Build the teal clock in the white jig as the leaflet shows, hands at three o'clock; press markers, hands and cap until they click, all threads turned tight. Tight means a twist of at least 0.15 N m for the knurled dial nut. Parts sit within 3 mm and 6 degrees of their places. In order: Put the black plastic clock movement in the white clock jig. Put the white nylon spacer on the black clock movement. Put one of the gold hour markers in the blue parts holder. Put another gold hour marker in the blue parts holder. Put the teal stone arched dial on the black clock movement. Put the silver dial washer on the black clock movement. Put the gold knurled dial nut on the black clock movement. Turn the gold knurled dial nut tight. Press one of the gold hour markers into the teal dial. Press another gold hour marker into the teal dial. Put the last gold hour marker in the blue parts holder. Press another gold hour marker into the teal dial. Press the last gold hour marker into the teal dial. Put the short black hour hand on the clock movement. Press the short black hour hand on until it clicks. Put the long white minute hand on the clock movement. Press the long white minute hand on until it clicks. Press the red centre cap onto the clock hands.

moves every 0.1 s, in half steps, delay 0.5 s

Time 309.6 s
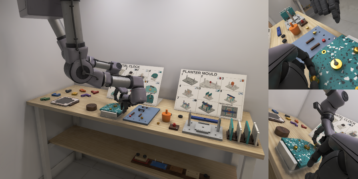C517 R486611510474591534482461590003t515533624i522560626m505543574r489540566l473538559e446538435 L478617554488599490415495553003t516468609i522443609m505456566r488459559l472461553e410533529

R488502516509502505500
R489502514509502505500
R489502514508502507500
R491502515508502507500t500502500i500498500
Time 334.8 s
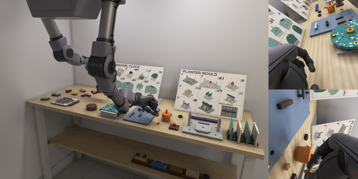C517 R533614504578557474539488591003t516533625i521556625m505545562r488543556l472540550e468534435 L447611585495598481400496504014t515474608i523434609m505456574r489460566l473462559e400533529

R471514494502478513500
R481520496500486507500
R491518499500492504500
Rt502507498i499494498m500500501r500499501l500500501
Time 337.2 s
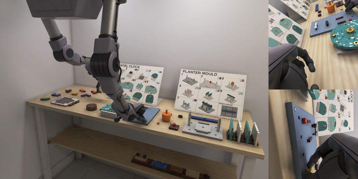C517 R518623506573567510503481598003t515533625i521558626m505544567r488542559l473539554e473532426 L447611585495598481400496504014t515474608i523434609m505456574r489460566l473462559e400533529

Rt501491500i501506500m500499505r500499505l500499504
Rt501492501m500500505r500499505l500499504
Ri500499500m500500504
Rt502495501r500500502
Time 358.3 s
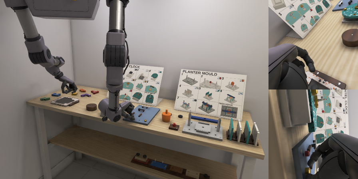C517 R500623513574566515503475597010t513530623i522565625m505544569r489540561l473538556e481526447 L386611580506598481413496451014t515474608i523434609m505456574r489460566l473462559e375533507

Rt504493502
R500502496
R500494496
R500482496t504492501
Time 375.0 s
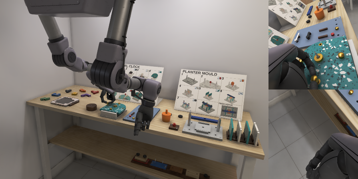C517 R503614450476571434483564575000t514539625i521548625m505543569r488541561l473538555e479535403 L459617548497599485400496494003t515467609i522443609m505456567r488458559l473461554e414533489

R471498564531492519500
R471498564533492520500t501503499i500502500m500500501r500500501l500500501
R474498566534492518500
R477498565533494515500
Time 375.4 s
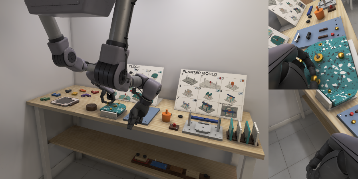C517 R495613464467578446466543584000t514539624i521548625m505543572r489540564l473538557e481536409 L459617548497599485400496494003t515467609i522443609m505456567r488458559l473461554e414533489

R478498568536494514500
R479498567536494514500
R482498564534496513500
R482500564535498512500
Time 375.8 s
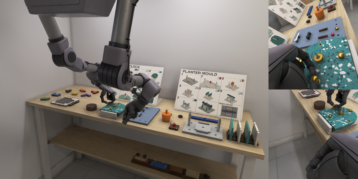C517 R488613479459583463456518588000t513539624i521548625m505543572r489540564l473538558e484537414 L459617548497599485400496494003t515467609i522443609m505456567r488458559l473461554e414533489

R483500567538498511500
R487500564536498510500
R490500564537500508500
R491500562535502507500
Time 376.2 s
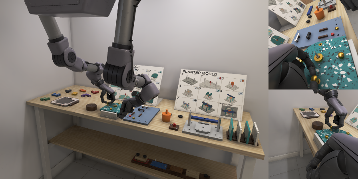C517 R483612494451585482451490586000t513539624i521548625m505543573r489540565l473538558e488538421 L459617548497599485400496494003t515467609i522443609m505456567r488458559l473461554e414533489

R492500556534502506500
R494502548529500506500
R497510533521500503500
R498516522512502503500
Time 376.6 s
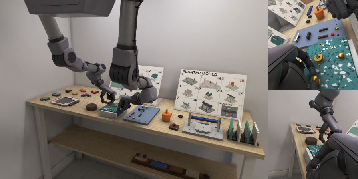C517 R479612511444583507451461578000t513539624i520548625m505543573r489540565l473538558e493538430 L459617548497599485400496494003t515467609i522443609m505456567r488458559l473461554e414533488

R499512509506502501500
hold
hold
hold
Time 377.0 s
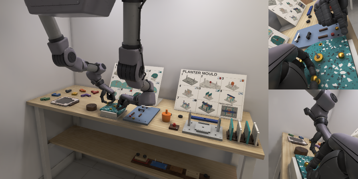C517 R478612521441577523453444569000t513539624i520548625m505543573r489540565l473538558e499536441 L459617548497599485400496494003t515467609i522443609m505456567r488458559l473461554e414533488

hold
hold
hold
hold
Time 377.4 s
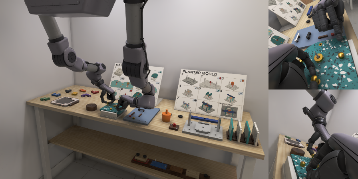C517 R478614524441576527454441566000t513539624i520548625m505543573r489540565l473538558e501535444 L459617548497599485400496494003t515467609i522443609m505456567r488458559l473461554e414533489

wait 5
Lt502497498
hold
hold
hold
Rt500503499
hold
hold
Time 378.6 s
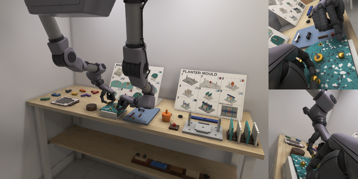C517 R478614524441576527454441567000t513539624i520548625m505543573r489540565l473538558e501535444 L459617548497599485400496494003t516467608i522443609m505456567r488458559l473461554e414533489

Rt501503499
hold
Rm500500499r500500499
hold
Rt501504499l500500499 Lt500497500
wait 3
Rt501503499
hold
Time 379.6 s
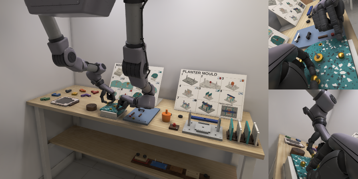C517 R478614524441576527454441567000t513539624i520548625m505543572r489540564l473538558e501535444 L459617548497599485400496494003t516467608i522443609m505456567r488458559l473461554e414533489

hold
hold
Rt501504499
Rm500500499r500500499
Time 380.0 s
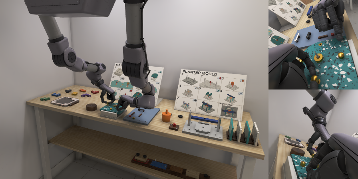C517 R478614524441576527454441567000t513539624i520548625m505543571r489540563l473538557e501535444 L459617548497599485400496494003t516467609i522443609m505456567r488458559l473461554e414533489

hold
hold
Rt501503499
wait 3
Rt501504499
hold
R501504498 L500504500500500496500
R502508497 L501508503502500492500
R502510497t501503499 L499510502
R501510498 L500508500
R499508497t500504498i500499499 L499508497
Rt500508497i499494497m500500498r500501498l500500498 L498508496
Rt500508497i499492496m500500497r500500497 Lt501496498i500503499m500500499
Rt501507497i499493496m500500497r500500497l500500498 Lr500500499l500499499
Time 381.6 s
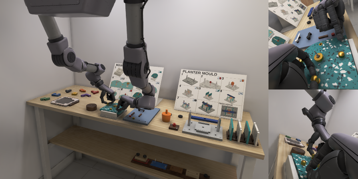C517 R478615523441576527454441566000t513541624i521549625m505543571r489540563l473538557e502535445 L460618548500599486400499494003t516467609i522443609m505456567r488458559l473461554e413533489

Ri499494497m500500497r500501497l500500498 Lt501495498i500504499m500500498r500499498
Rt500499500i500502500m500500497r500501497l500501498 Li500505498m500500497l500499498
Rt500499500i500503500m500501498r500501498 Lt501493497i500507497r500499498
R500506500m500501500r500500501 L498506496t501491496i499508495
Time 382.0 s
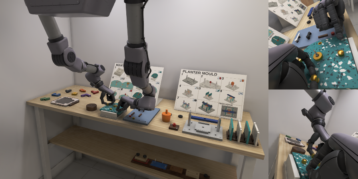C517 R478616523441576527454441566000t513543622i521549625m505543569r489541561l473538556e503535445 L460619548500599486400500494003t516467608i522443609m505456567r488458559l473461554e413533490

R501508498t501504498i500496498m500500501l500500501 L498508496499500502500l500500499
R499508497t501510495i499490494r500500501l500501500 L496510495t502490497i499509496m500499499r500500499
Ri499489493m500500498r500501499l500501499 L496510495499500502500
Rr500501498l500501498
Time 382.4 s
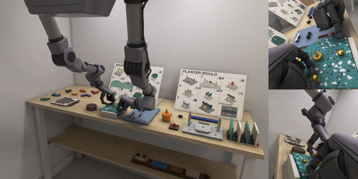C517 R478616523441576527454441566000t513542622i521549625m505544566r488542558l473539553e503535445 L460619548500599486400500494002t516466608i522444609m505456564r488457557l472460552e413533490

Rt500499500i500498499m500500497r500501497l500501498
Rt500494502i500503502m500501498
Rt500484503i501509503m500499510r500497509l501497508
Rt500486503i501505502l501497508 L497508493
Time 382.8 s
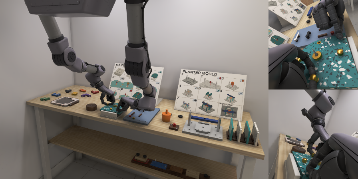C517 R478617523441576527454441566000t512546620i521549625m505544566r488542559l472540553e504534446 L459620548500599486400499494001t514465607i522444608m505455563r488457556l472460551e414533490

L497510493498500503500
Rt499488503i500499500m500501503 L497512493499500506500
Rt500489504i500497500 L497512493500502507500
R501506491i500497499 L495512492503502507500
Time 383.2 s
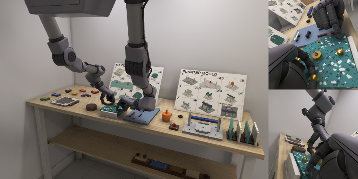C517 R478617523441576527454441566000t512545620i521554626m505544565r488542558l472539553e504534447 L459620548500599486400499494001t514465607i522444608m505455563r488457556l472460551e414533490

Rt500489503i499494498
Rt501496501i499488495m500500498r500501498l500500498
Rt501502500i499484493m500500497r500500497l500500497 L495514492499500502500
Rt501503500i499485493m500500497r500500497
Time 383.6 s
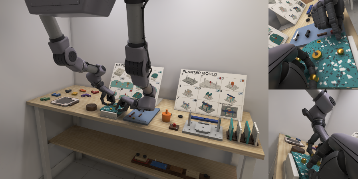C517 R478616523441576527454441566000t514541620i521556627m505544574r489540566l473537559e504534447 L459621548497599486400496494001t515465607i522444608m505455563r488457556l472460551e415533490

Rt500499501i499490496m500500497r500500497l500500498
Rt500490503i500499500m500500497r500500497l500500498 L493512491
Rt500489503i500500501m500500497r500500497l500500498
Rm500500497r500501498l500501498
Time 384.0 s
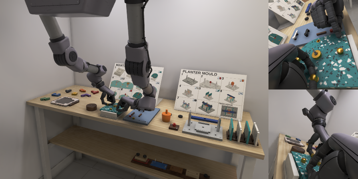C517 R478616523441576527454441566000t515542619i521549624m505544573r489540564l473537558e504534447 L460621548495599487400495494001t514465607i522444608m505455563r488457556l472460551e415533490

Rt500496501i499492496
Rt500502499i499486493m500500498r500501499l500501499
Rt500503499i499486493m500500497r500501498l500501498
Rt500499501i499491496r500501497
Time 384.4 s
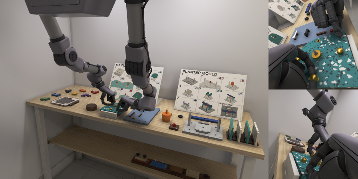C517 R478616523441576527454441566000t515542620i521551625m505544569r489540561l473537555e504534447 L460621548495599487400494494001t514465607i522444608m505455563r488457556l472460551e415533490

R499504495t500490503i500501500m500500497l500501498
Rt500488503i500502501m500501499r500501499
Rm500500501r500500501l500500501
Rt500493502i500495498m500500503r500499503l500499502 Lt503491496i499508497
Rt500500501i499489495m500500502r500499502
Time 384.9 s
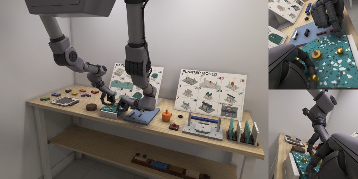C517 R478617523441576527454441566000t514543619i520548624m505544565r488542558l473539553e504534447 L460621548495599487400494494001t514465607i522444608m505455563r488457556l472460551e415533490

Rt500503500i499487494m500501500r500501500l500500499
Rt500501500i499490495m500501498r500501498
Rt499491503i500499500m500500497r500501497l500501498
Rt499488503i500503501m500500498r500500498
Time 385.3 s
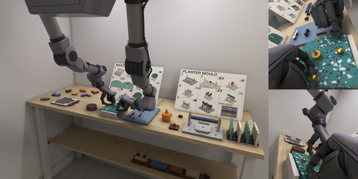C517 R478616523441576527454441566000t515541619i521551625m505544564r488542557l472539552e504534447 L460621548495599487400494494001t514465607i522444608m505455563r488457556l472460551e415533490

Rm500499501r500500501l500500501
Rt499492502i500498499m500499504r500499503l500499502
Rt500498501i499490496m500500503
Rt500502500i499487494m500501500r500499500l500501500
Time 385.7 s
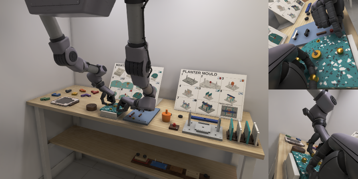C517 R478617523441576527454441566000t514542619i521548624m505545564r488542557l472539552e504534447 L460621548495599487400495494001t514466607i522444607m505455563r488457556l472460551e415533490

Rt500502500m500501498r500501498l500501499
Rt500495502i500497499m500500497l500501498
Rt499488504i500504502m500500497r500501498l500501498
Rm500499500r500500501l500499500
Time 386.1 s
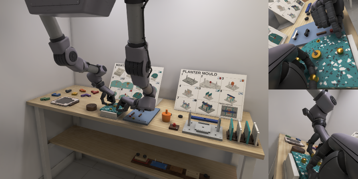C517 R478616523441576527454441566000t514541618i521550625m505544566r488542558l473539553e504534447 L460621548495599487400495494001t514466607i522444607m505455563r488457556l472460551e415533490

Rt499490503i500499500m500499503r500499502l500499502 Lt504490497i499508498
Rt499497501i499491496
Rt500502499i499486493m500500501r500500501l500500501
Rm500501498r500501499l500501499
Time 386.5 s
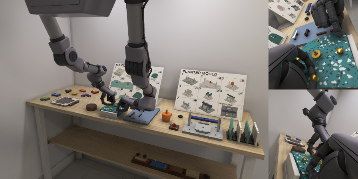C517 R478617523441576527454441566000t514542618i521549625m505545564r488543557l472540552e504534447 L460621548495599487400495494001t514466607i522444607m505455563r488457556l472460551e415533490

Rt500496501i500496498m500500497r500501497l500501498
Rt499488504i500504502m500500497
Rt499487504i500504502m500501500r500500499
Rt499488503i500502501m500500503r500499502l500499502
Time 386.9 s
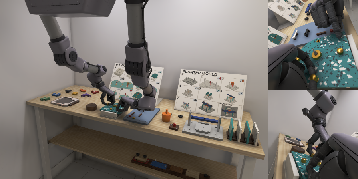C517 R478616523441576527454441566000t514541619i520548625m505544566r488542558l473539553e504534447 L460621548495599487400495494001t515466607i522444608m505455563r488457556l472460551e415533490

Rt499495501i499493497r500499503
Rt500502500i499486493m500500501r500500502l500500501
Rt500503500m500500499r500500499l500501499
Rt500500501i499493496m500500497r500501498l500501498
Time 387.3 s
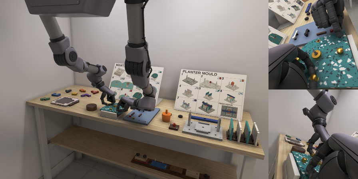C517 R478617523441576527454441566000t514541618i521550625m505544563r488543556l472540551e504534447 L460621548495599487400495494001t515466607i522444608m505455563r488457556l472460551e415533490

Rt499490503i500502501m500500497r500501498l500501498
Rt499488504i500504502m500501499l500500499
Rm500500502r500499501l500499501 L495514492502500501500t504486494i499511495
Rt499497501i499493497m500500504r500498503l500499503 L495514492505500499500t505484493i499513494
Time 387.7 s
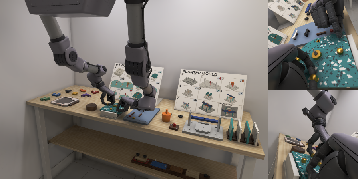C517 R478617523441576527454441566000t514541618i520547624m505544565r488542558l472539553e504534447 L460621548495599487400495494001t515466607i522444608m505455563r488457556l472460551e415533490

R500506493t501507498i499481490r500499502l500499502 L493514491509500496500t505484492
Rt501513495i498477486m500501500r500501500l500500501 L495514492510500495500
Rt502509497i499482490m500500497r500501498l500501498 L495514492508500495500i499513494
Rt501500500i499492496m500500497r500501498 L495514492504500498500
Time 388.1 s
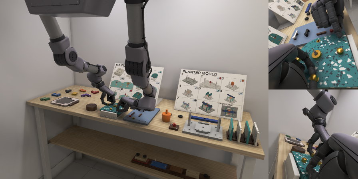C517 R478616523441576527454441566000t514541618i521551625m505545563r488543556l472540551e504534447 L460621548495599487400495494001t515466607i522444608m505455563r488457556l472460551e415533489

Rt501491503i500501501m500500497r500501498
Rt500487504i501505503m500501498r500501498l500501498
Rt499487504m500500501r500500501l500499500
Rt499492502i500498499m500499504r500498503l500499502
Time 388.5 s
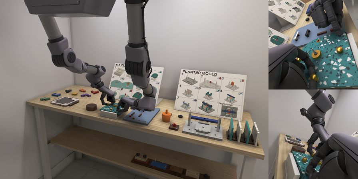C517 R478617523441576527454441566000t513543618i520546623m505545566r488542558l472539553e504534447 L460621548499600493400499494001t515465606i522445607m505455563r488457556l472460551e413534486

Rt500502499i499486493
Rt501511494i498477486m500500501r500499501
Rt501511495i499481488m500500499r500501499l500500499
Rt500502499i499491495m500500497r500501497l500501498
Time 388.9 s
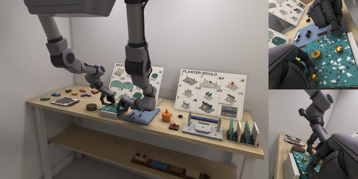C517 R478617523441576527454441566000t514541618i521550625m505545562r488543555l472541551e504534447 L460621548500600494400500494000t515465606i522444607m505455563r488457556l472460551e413534486

Rt502499502i500495498m500500497
R499500497t502494504i500499501m500500499r500500499 L496510495
R497494501t502496504i500496499m500500502r500499502l500499502 L499504497
R495492501t502498503i500493497m500500503r500499503 L500502500t502492497i499507497
